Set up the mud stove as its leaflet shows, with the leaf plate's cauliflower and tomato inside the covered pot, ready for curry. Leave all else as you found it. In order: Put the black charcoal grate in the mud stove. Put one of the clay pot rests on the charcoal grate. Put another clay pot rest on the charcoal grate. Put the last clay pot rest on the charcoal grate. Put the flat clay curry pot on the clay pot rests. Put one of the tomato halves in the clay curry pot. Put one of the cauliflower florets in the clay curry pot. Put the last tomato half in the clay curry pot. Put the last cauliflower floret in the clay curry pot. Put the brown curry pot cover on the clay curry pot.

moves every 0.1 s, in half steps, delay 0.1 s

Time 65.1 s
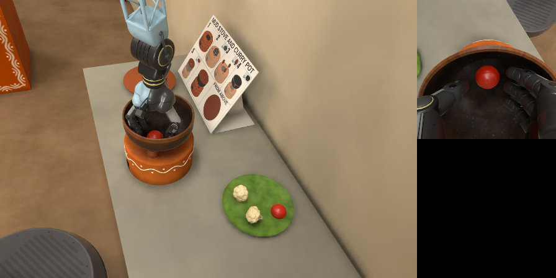C546 R476685436500600500407500537065t500455676i530544678m500543678r470544678e453506413

R503438497
R516440493
R533448486
R557462475
R577474468
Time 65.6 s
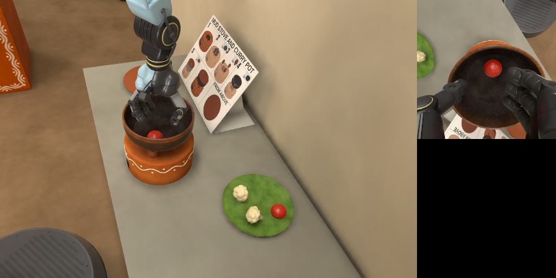C546 R481670434500600500407500537067t500454676i530544678m500544678r470544678e447495403

R592486462
R597496459500502500500e530526452
R597502459e532532459
R596506460
R589522462
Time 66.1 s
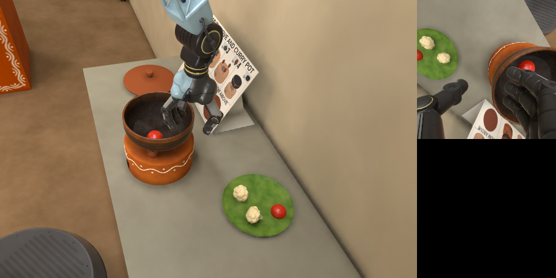C546 R506668424500600500407500537067t500454676i530544678m500544678r470545678e454500388

R581540466
R573560470
R567574473
R563580475
R560582475
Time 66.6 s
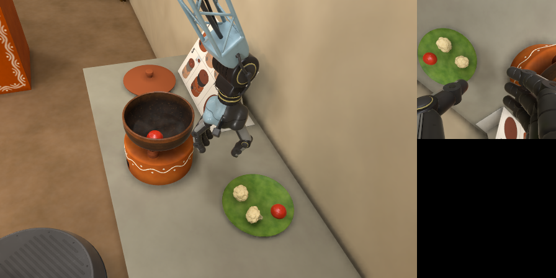C546 R526682415499600500407499538067t500454676i530544678m500544678r470545678e466517381

R560582475
R560580475
R557576475
R551568477
R536548486
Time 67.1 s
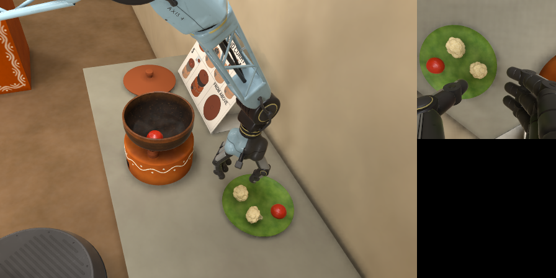C546 R542703408499600500407499538067t500454676i530544678m500544678r470545678e477541377

R522530492
R510512498
R503504500
hold
hold
R499512502
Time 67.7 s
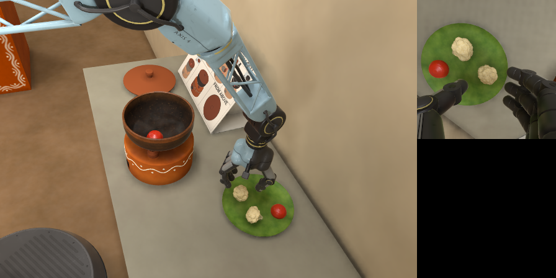C546 R547709407500600500407500538067t500454676i530544678m500544678r470545678e480550376

R499528502
R500544503
R500552503
R497550503
R500538500t500502500i500498500m500498500r500498500
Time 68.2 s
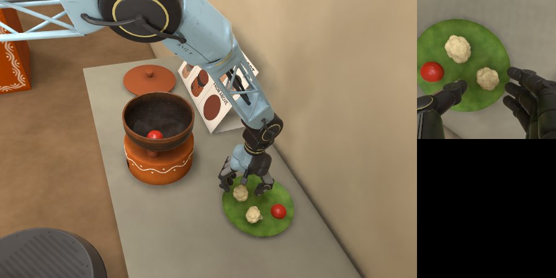C546 R547719407500600500407500538067t500454676i530544678m500544678r470545678e482559378

R500526500t500505500i500495500m500495500r500495500
R500516500t500509500i500491500m500491500r500491500
Rt500511500i500489500m500489500r500489500
Rt500512500i500488500m500488500r500488500
Rt500512500i500488500m500488500r500488500
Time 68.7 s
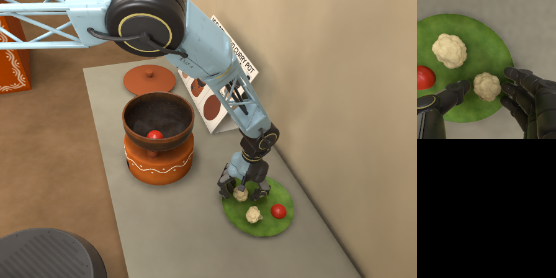C546 R547724407500600500407500538050t500462676i530535678m500535678r470536678e482563378

R500500500t500501500i500499500m500499500r500499500
Rt500502499i500501500m500498499r500502500
Rt500505498i500501499m500496498r500502499
Rt500507498i500498499m500494498r500499499
hold
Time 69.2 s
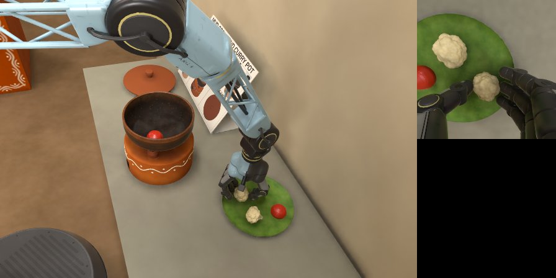C546 R547724407500600500407500538043t500466676i530530678m500532678r470531678e482563379

Rt500508498i500497499m500492498r500497499
Rr500497500
hold
Rm500491498
Ri500499500r500499500
R500494500r500499500
R499486502
R495474503500502500500
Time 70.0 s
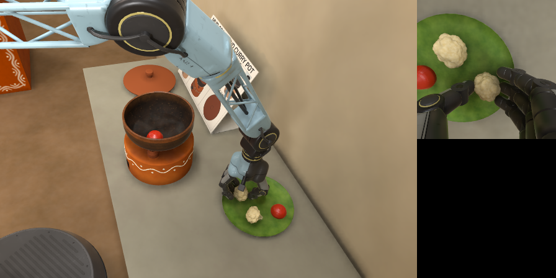C546 R547723407500600500407500538041t500468675i530526677m500533678r470527677e482562378

R488460505
R476442513498504499500
R465428520497508497500
R454418527498510496500
R447416529498510496500
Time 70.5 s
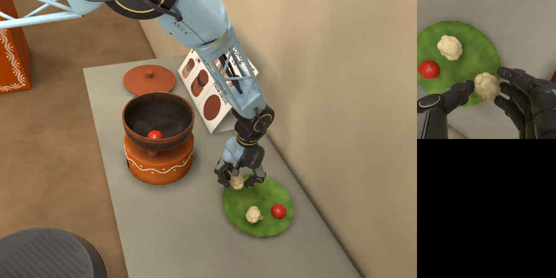C546 R541709411502600499409502542041t500469675i530526677m500533678r470527677e479548381

R446414530497510497500
R446414530497510497500
R446412530497510497500
R446412530497510497500
R447412532497510497500
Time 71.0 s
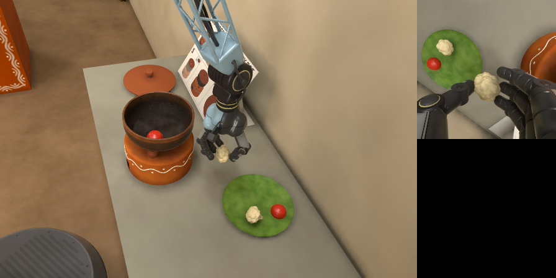C546 R525684419507600497414508551041t500469675i530526677m500533678r470527677e465517393

R446416533497510497500
R442422532496510499500e436424545
R438430534496510499500
R431450541497510497500
R423470545497508497500
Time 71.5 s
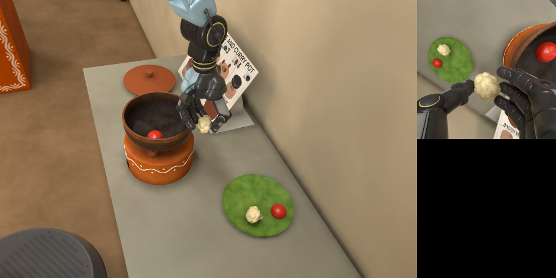C546 R511665427510599494419512558041t500469675i530526677m500533678r470526677e451500402

R416490547495508496500
R413502550495510496500
R420510548496510499500
R432514540496508499500
R453514525
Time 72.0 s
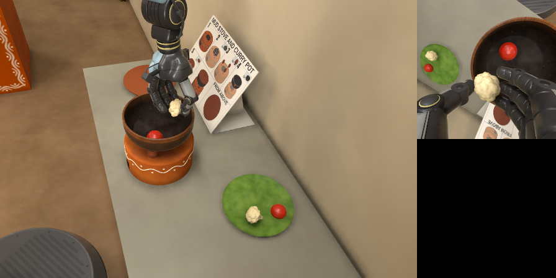C546 R489664439513599490425516564041t500469675i530526677m500533678r470526677e437492421

R470510517498502499500
R486504507
R496502502
hold
hold
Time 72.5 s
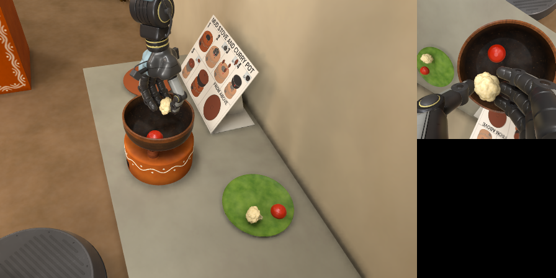C546 R484666442513598488426518565041t500469675i530526677m500533678r470526677e432492429

R500506500
R500516500
R500530500
R501542498
R500552497
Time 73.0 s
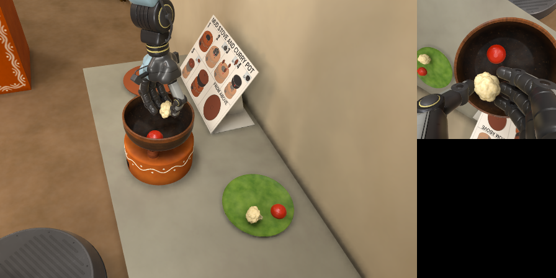C546 R484671442513598488426517565041t500469675i530526677m500533678r470526677e434495430

R498558499
R500554500
R500548500
R500536500
R500528500
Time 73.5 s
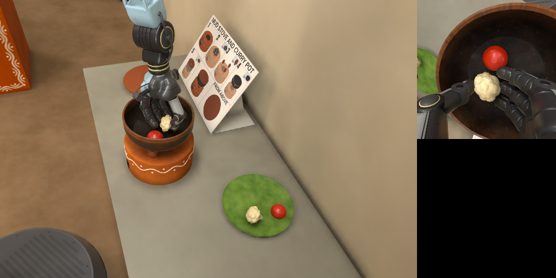C546 R484685441513598488426517565041t500469675i530526677m500533678r470526677e440506438

R499516502
R498510499t500508498i500499500m500492498
R500504500
hold
hold
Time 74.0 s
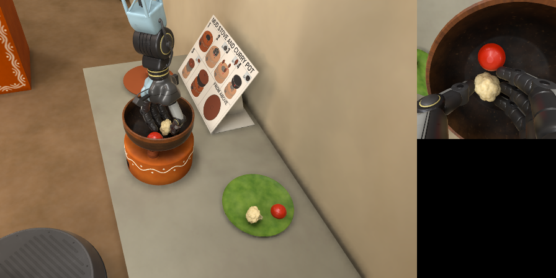C546 R484689442513598488426518565040t500469675i530525677m500533678r470526677e442510441

hold
Rt500505499i500501501m500493499r500501500
R500498500t500498500i500508501m500499499r500507501
Rt500489501i500514501m500506500r500513501
Rt500487501i500515501m500508500r500514501
Rt500487501m500509500
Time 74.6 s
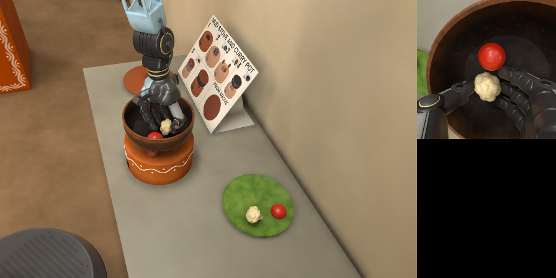C546 R484688442513598488426518565044t500467675i530531678m500535678r470532678e442509441

Rt500493500m500505500
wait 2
Ri500501500r500501500
hold
R498498499i500501500r500501500
R498490499
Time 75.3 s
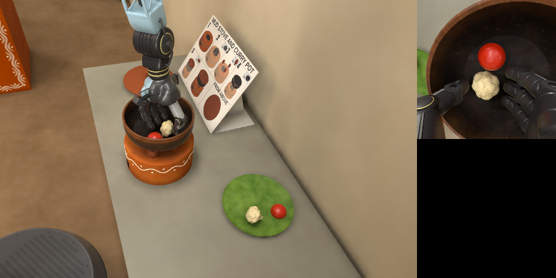C546 R484688442513598488426518565063t500456676i530542678m500542678r470542678e441509441

R500480500
R500464500
R500450500
R505440497500502500500
R514438493502504501500
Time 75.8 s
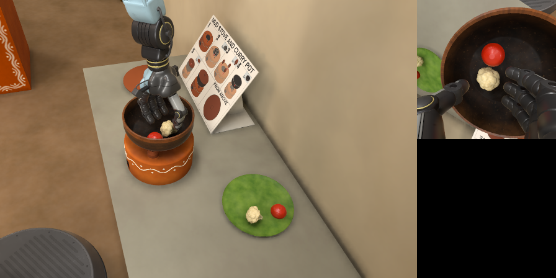C546 R484679442513598489426518565063t500456676i530542678m500542678r470542678e439503437

R531444482500510503500
R553452471500516503500
R573466462503520503500
R587478456505524504500e540508434
R595488449505524504500
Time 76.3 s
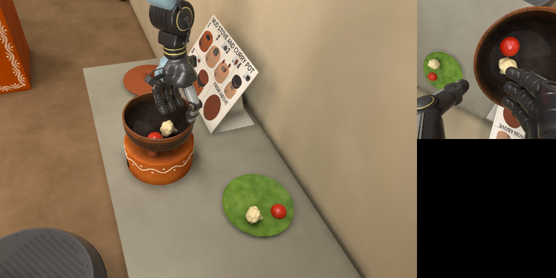C546 R499666434510599489437515576063t500456676i530542678m500542678r470542678e442496418

R598498449505524504500
R595510449504526501500
R594520451504526501500
R588536454504526501500
R584550456504526501500
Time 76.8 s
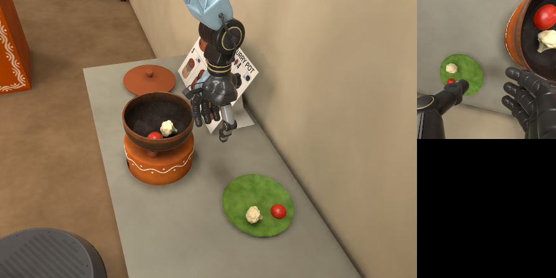C546 R522669422505599491454511588063t500456676i530542678m500542678r470542678e454504407

R581562456504526501500
R580564458506524500500
R579566456504526498500
R579566456504526498500
R579566459504526498500
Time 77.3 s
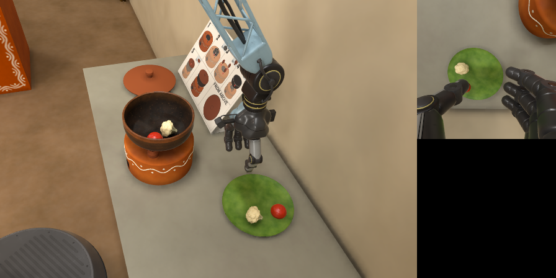C546 R544685411501600494477506597063t500456676i530542678m500542678r470542678e469525398

R580566458504526498500
R580566458504524498500
R577566458505524497500
R575562461505524497500
R566556464504522498500
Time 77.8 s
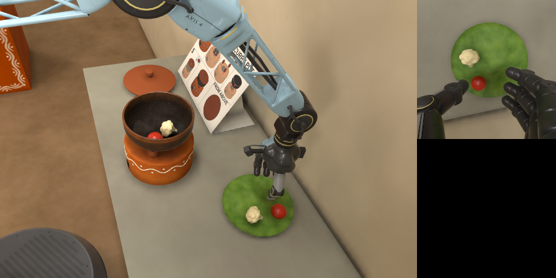C546 R565703400499600498500502600063t500456676i530542678m500542678r470542678e480553390

R549540476503516497500
R531526485503510497500
R515510494
hold
hold
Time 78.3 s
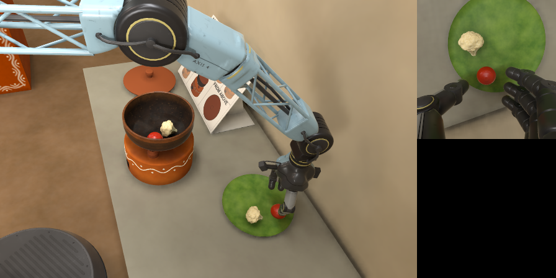C546 R575711395499600501511500599063t500456676i530542678m500542678r470542678e483572386

hold
R498512499
R498530499
R496550499
R496558499
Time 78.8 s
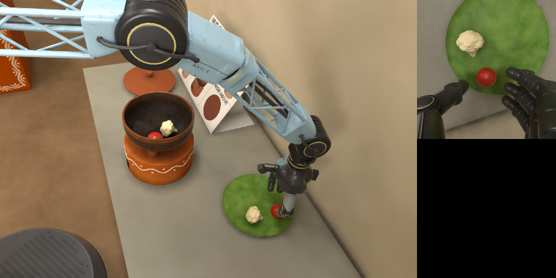C546 R575715395500600500511500599063t500456676i530542678m500542678r470542678e483574386

R496552499
R497540500t500502500i500498500m500498500r500498500
R500526500t500505500i500495500m500495500r500495500
R499516502t500509500i500491500m500491500r500491500
R500506500t500511500i500489500m500489500r500489500
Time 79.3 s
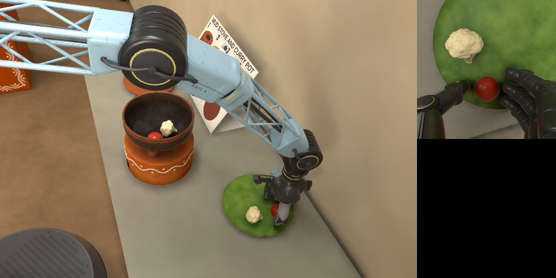C546 R574726394500600500511500599058t500458676i530540678m500540678r470540678e483585386

Rt500512500i500488500m500488500r500488500
Rt500503500i500498500m500498500r500499500
Rt500506498i500497499m500496499r500497499
Rt500510497i500496499m500493498r500496499
hold
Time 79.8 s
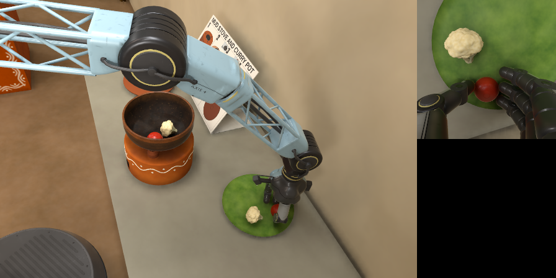C546 R574726395500600501511499599041t500468675i530529678m500533678r470529678e484586386

Rt500509498
hold
hold
R500496500i500499500
R499490502m500492499r500496499
R492476506498496499500
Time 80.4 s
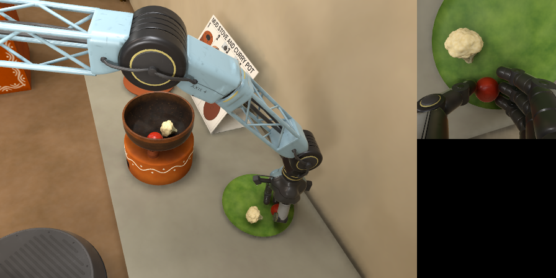C546 R574726394500600501511499599039t500470675i530525677m500532678r470529678e483585386

R483460511498492499500
R466444521500486500500
R450438531500480503500t500508498
R437434541499474502500
R430432546500470500500
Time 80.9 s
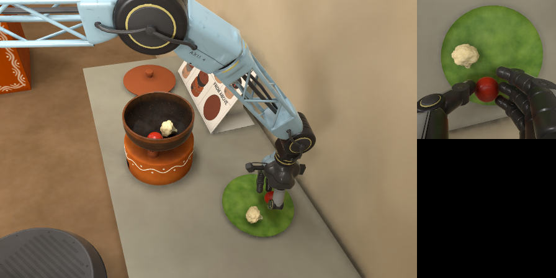C546 R566714400500600500498500600038t500470675i530525677m500532679r470528678e483568387

R426430548502468501500
R427430546500468503500
R429432547499468502500
R428432549499468502500
R427432546500470503500
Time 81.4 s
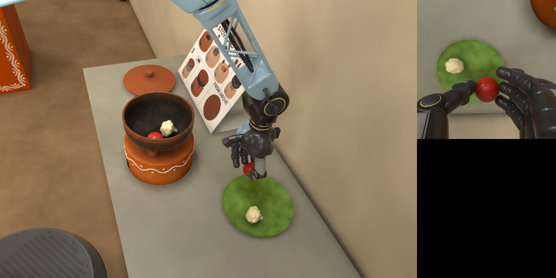C546 R546696412501600500469500595038t500470675i530525677m500532679r470528678e476539391

R427432546500470503500
R427432546500468503500
R428432549500468503500e456426518
R429432547500468503500e455428520
R429432547499468502500e453432513
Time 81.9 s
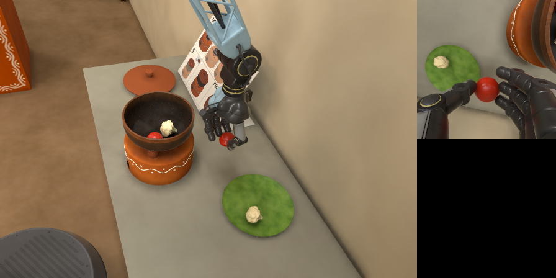C546 R526677424501600501443500582038t500471675i530525677m500532679r470528678e465517395

R428436549499470502500i500499499e453436510
R425442549500470503500
R422456552500468503500i500499500
R417474553499468502500
R414496556499470502500
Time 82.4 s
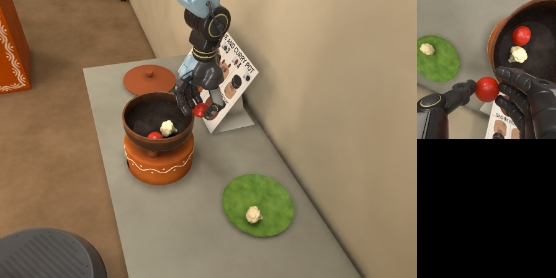C546 R506663437501600500422500562038t500471675i530524677m500532679r470528678e452500399

R416514557499470502500
R422524552500472503500m500492498r500495499
R431528544500476503500
R450524531502482501500
R468516520500488500500
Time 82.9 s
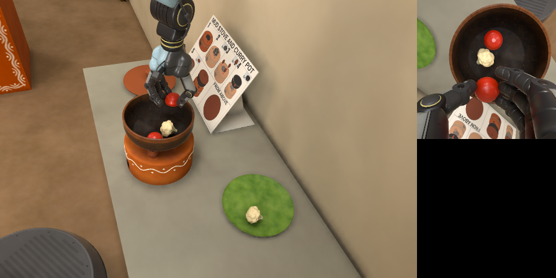C546 R485667450500600500409500540038t500471675i530524677m500532678r470528678e447497409

R487506510
hold
R500500500502500501500
hold
hold
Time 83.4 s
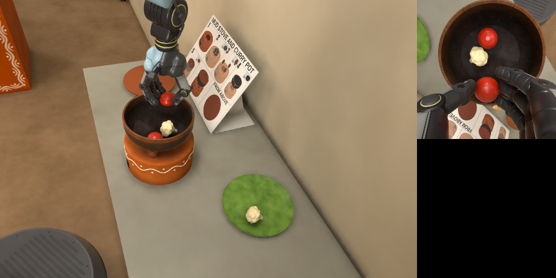C546 R482669452500600500407500537038t500471675i530524677m500532678r470528678e446497411

R500506500
R500514500
R500530500
R499542502
R499552502
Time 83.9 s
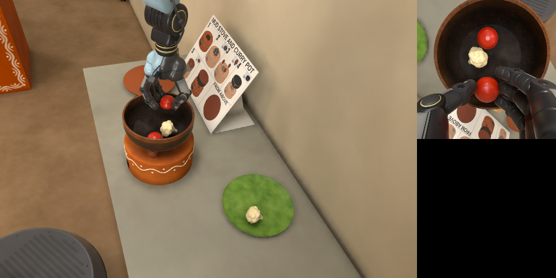C546 R482674452500600500407499537038t500471675i530524677m500532678r470528678e448500412

R500556500
R498556499
R498550499
R500536500
R500526500
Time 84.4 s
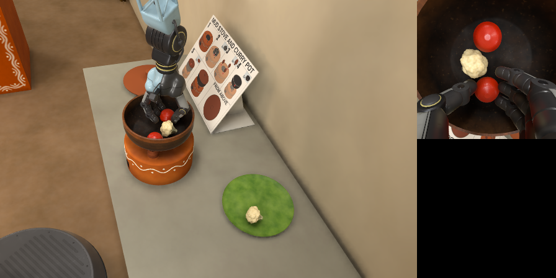C546 R482688452499600500407499537038t500471675i530524677m500532678r470528678e454510419

R500516500
R500510500
hold
hold
hold
Rt500506499i500501500m500494499r500497500
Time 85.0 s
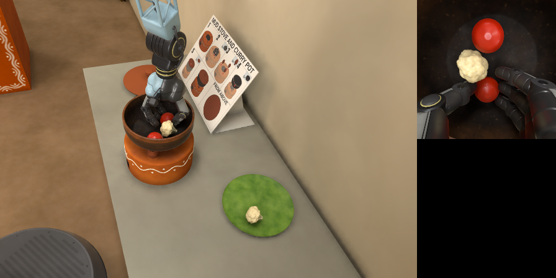C546 R482691452500600500407500537038t500471675i530524677m500532678r470528678e456513421

R500498500t500498500i500507501m500500499r500503500
Rt500490501i500514501m500506500r500510500
Rt500488501i500515501m500508500r500512500
Rt500488500m500508500
Rt500493500m500505500r500505500
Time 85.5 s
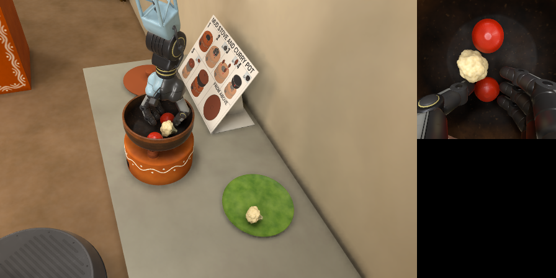C546 R482691452500600500407500537048t500464676i530535678m500536678r470535678e456513421

Rm500502500
hold
R500498500t500498500i500502500m500501500r500502500
R500492500t500496500i500505500m500504500r500505500
R498482499t500496500
R498464499r500503500
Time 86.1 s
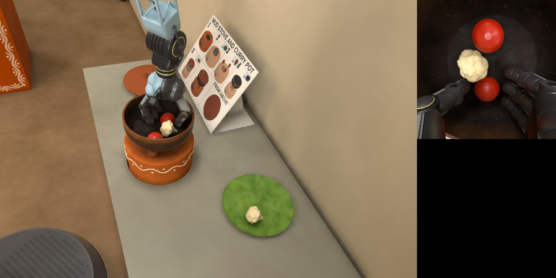C546 R482690453500600500407500537061t500457676i530541678m500541678r470541678e455513420

R500450500m500502500
R501440498
R504438495
R517440486500504500500e477460468
R532448472500508500500
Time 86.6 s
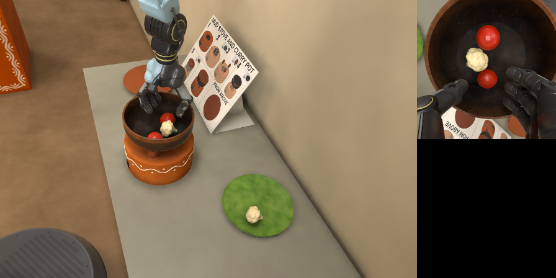C546 R483677452500600500407500537067t500454676i530544678m500544678r470544678e450503414

R550462453499512502500
R567474439499516502500
R576486428500518500500
R579496428500518500500
R579506428500516500500
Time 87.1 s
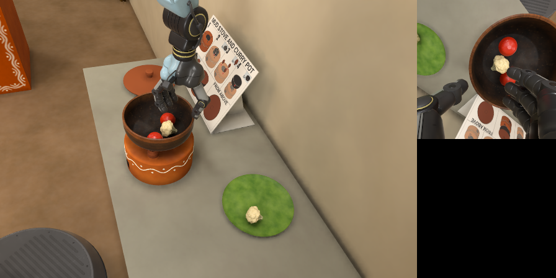C546 R497667439500600500412500548067t500454676i530544678m500544678r470544678e451499401

R578514429500518500500
R574530431500518500500
R570544436500518500500
R567554439500518497500
R564560439500518497500
